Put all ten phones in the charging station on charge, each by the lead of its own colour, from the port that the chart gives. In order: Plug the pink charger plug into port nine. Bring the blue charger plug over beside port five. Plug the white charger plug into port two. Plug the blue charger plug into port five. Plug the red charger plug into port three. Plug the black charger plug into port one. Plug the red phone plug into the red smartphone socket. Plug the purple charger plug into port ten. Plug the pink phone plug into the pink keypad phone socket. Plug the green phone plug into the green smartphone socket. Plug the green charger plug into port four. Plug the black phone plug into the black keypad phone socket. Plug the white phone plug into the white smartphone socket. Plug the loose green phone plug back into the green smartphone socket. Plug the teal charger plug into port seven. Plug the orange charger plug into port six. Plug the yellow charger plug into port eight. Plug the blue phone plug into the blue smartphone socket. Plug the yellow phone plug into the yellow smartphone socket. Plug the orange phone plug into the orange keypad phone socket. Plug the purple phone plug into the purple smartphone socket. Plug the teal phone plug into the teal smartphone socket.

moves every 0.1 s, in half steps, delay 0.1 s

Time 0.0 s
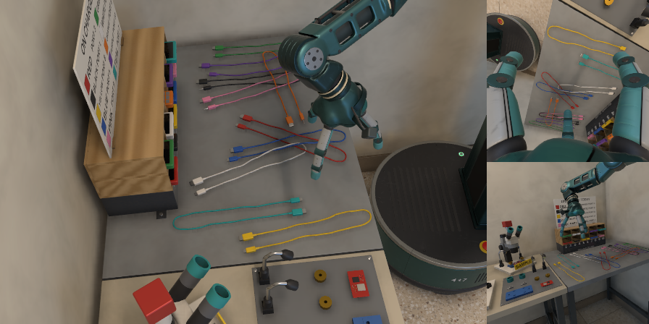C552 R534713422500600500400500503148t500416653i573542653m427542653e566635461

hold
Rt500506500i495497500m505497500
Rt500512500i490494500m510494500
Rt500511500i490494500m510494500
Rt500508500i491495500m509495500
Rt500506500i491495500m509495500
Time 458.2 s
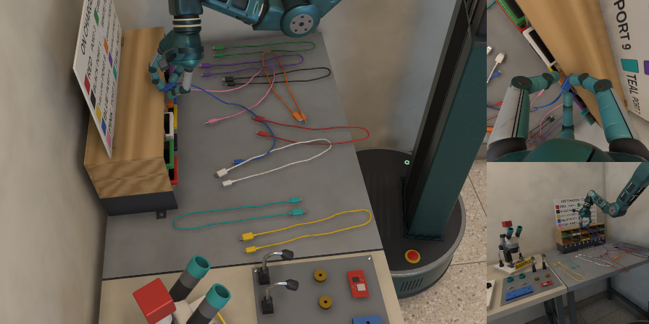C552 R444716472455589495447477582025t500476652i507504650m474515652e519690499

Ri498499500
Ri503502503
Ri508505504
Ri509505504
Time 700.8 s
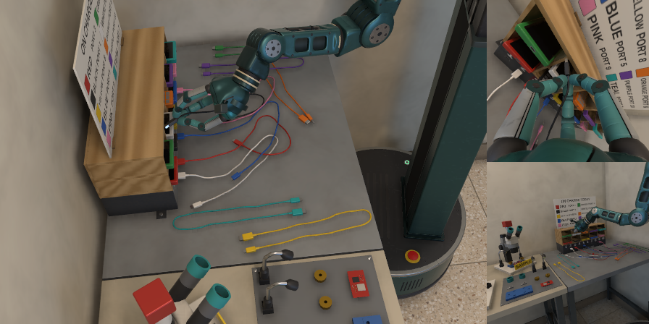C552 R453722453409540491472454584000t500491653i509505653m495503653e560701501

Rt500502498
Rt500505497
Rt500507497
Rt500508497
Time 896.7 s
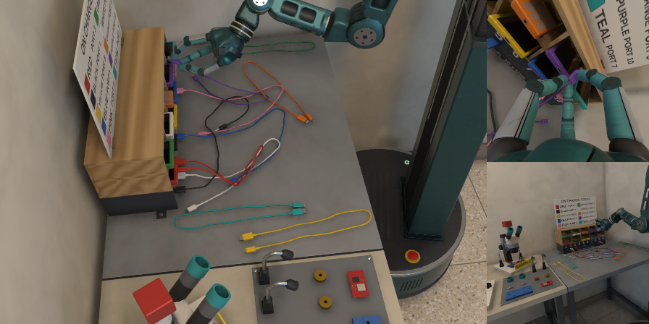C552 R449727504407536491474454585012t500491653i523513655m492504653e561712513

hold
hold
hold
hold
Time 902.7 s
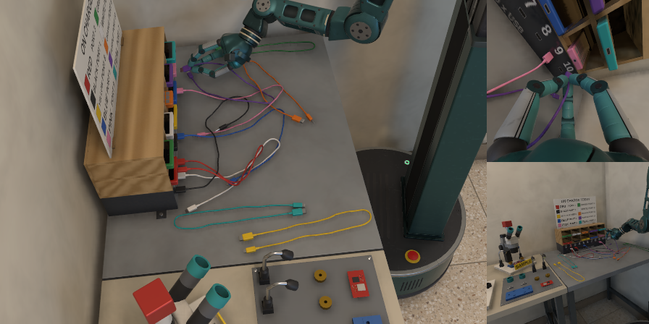C552 R452753526408538492473452584001t500492653i509505655m494504653e560711518

R492536498
hold
hold
R502498501
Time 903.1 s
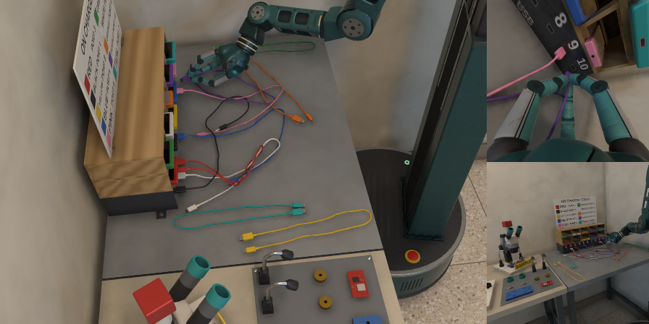C552 R451757525409540491472454584001t500492653i509505655m494504653e557710519

hold
hold
hold
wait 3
R492502500501500488500
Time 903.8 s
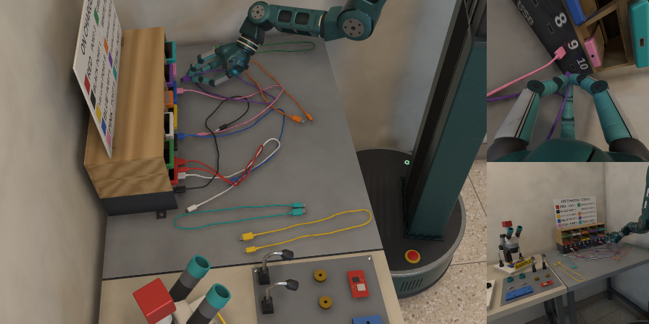C552 R451757525409540491472454584001t500492653i509505655m494504653e557710519

R485504500503500476500
R481504501502500471500
R483504501502500471500
R484504500502500471500
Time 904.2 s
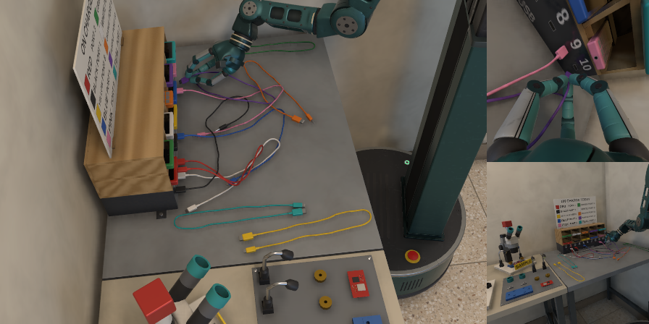C552 R448759526418557492463459583001t500492653i509505655m494504653e550708521

R485504500503500474500
R490506499503500482500
R496512501500500492500
R500514500
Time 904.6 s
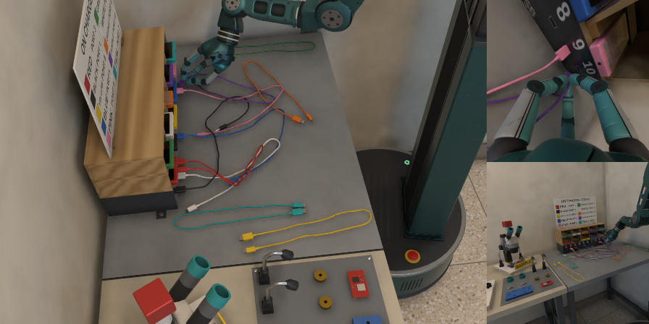C552 R446760525426567493458463583001t500492653i509505655m494504653e543705523

R501512502
R500512500
R500512500
R500508500
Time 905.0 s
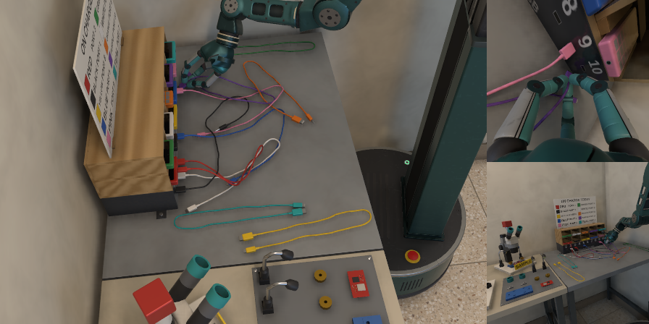C552 R446763526426567493458463583001t500492653i510506655m494504653e542704523

Rt500500499i497499498
hold
Rt500501498i497498497
Rt500502498i505503500
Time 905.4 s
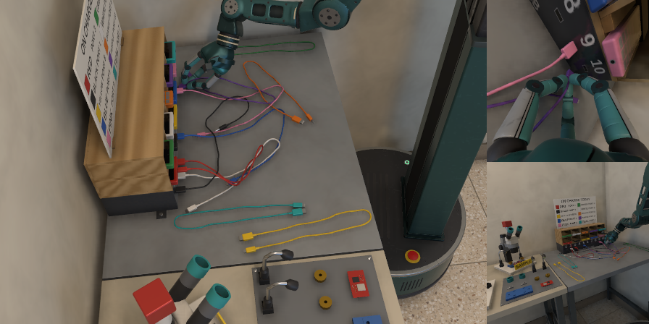C552 R446764526426567493458463583002t500491652i510506654m494503652e542704523

Rt500503498
Ri505503500m505497497
Rt500501500i504502499
Rt500500501i499499498
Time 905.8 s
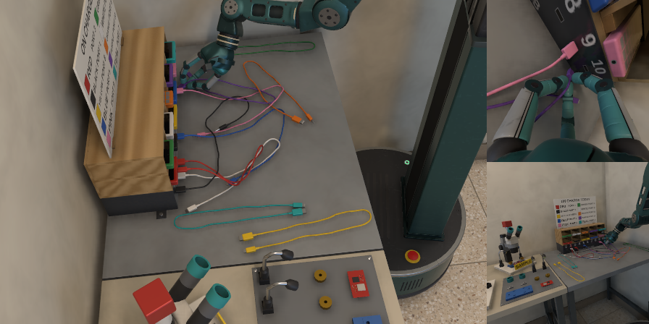C552 R446764526426567493458463583003t500492651i515509654m496502651e542704523

Ri497498499
hold
hold
hold
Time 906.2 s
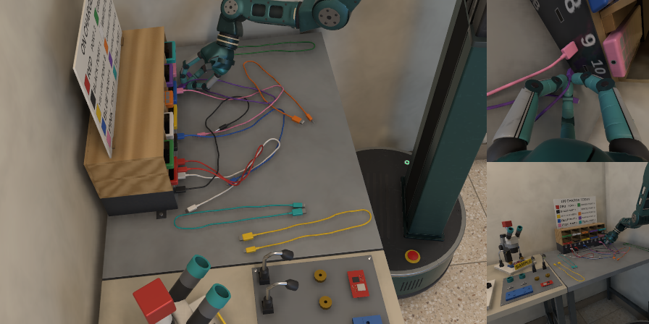C552 R446764526426567493458463583003t500490653i513508653m496502651e542704523

hold
R500504500
R499506502
R499506502
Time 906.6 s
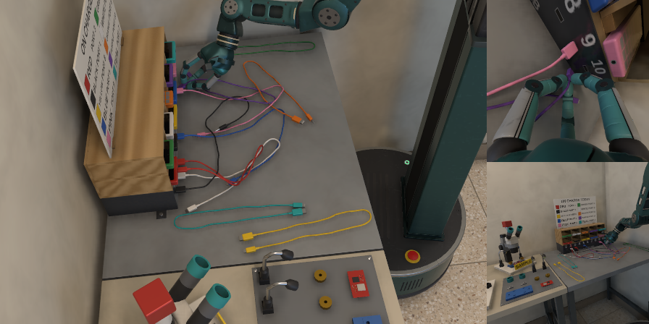C552 R446764526426567493458463583003t500490653i513507653m496502651e542704523

R499506502
R498508499i499499500
R498508501i498499500
hold
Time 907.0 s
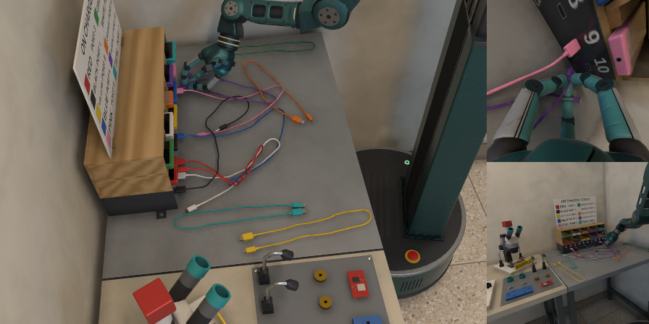C552 R447765526426567493458463583003t500490653i513507653m496502651e542704523

Ri497498499
hold
Ri498499499
Rt500503499
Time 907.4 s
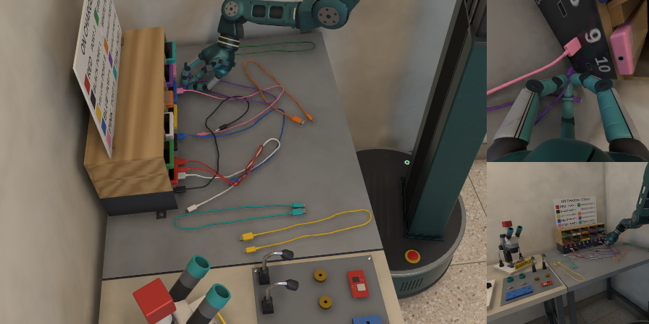C552 R447765526426567493458463583002t500491653i512507652m496502651e542704523

Ri499499499
Rt500504499
Rt500504498i499500500
Rt500505498
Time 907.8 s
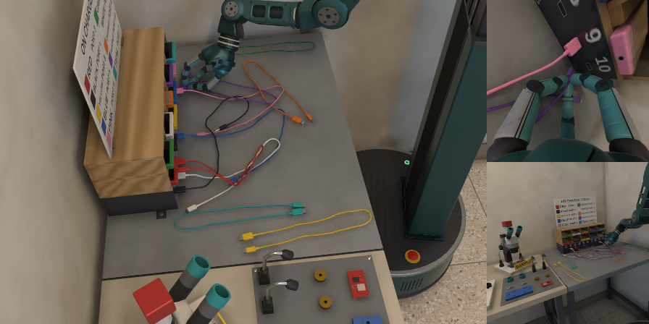C552 R447765526426567493458463583001t500492653i512507652m496502651e542704523

hold
R498502499
R500502500
hold
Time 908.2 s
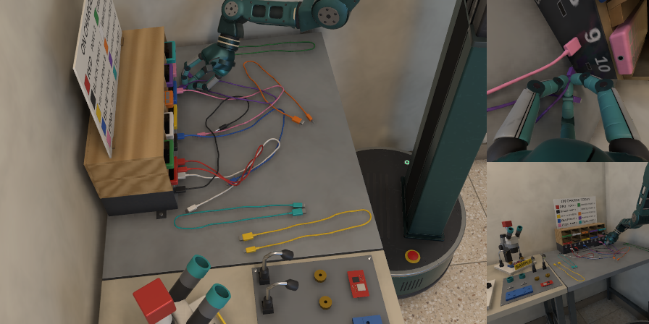C552 R447765527426567493458463583001t500492653i512507652m496502651e542704523

R500502500t500499500i499500500
Rt500498499
hold
Ri495497500
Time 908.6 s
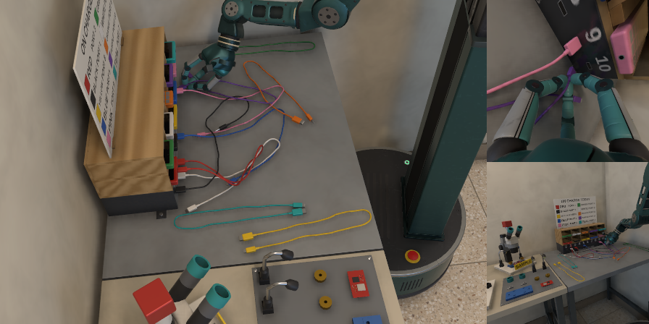C552 R447766527426567493458463583002t500491652i512507653m497502651e542704523

Rt500501500
hold
Rt500502501i495497500
Rt500503501
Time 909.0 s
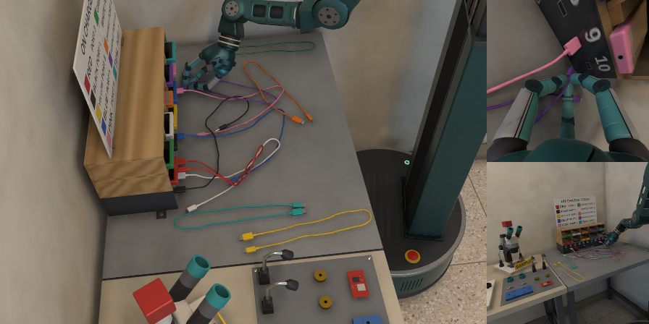C552 R447765527426567493458463583001t500490653i511506654m496502651e542704523

Rt500505500i494497499
Rt500506498i493496497
hold
Rt500501498
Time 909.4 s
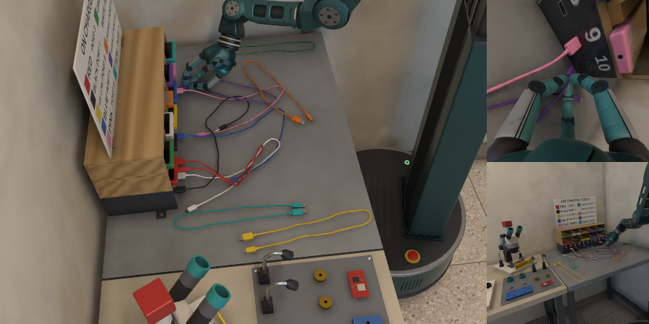C552 R447765527426567493458463583001t500491654i510506655m496503652e542704523

Rt500499498
Rt500498498i495497498
Rt500501497
Rt500503497
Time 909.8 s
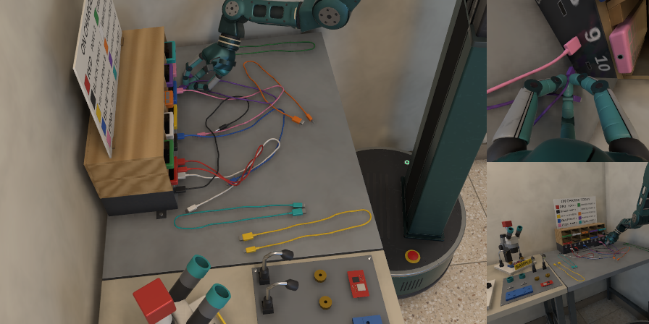C552 R447765527426567493458463583001t500490651i510506654m496503652e542704523

Rt500503499
R502498501t500505501
R506494500500500500500
R508492500499500512500t500501500
R510492501497500526500t500501499
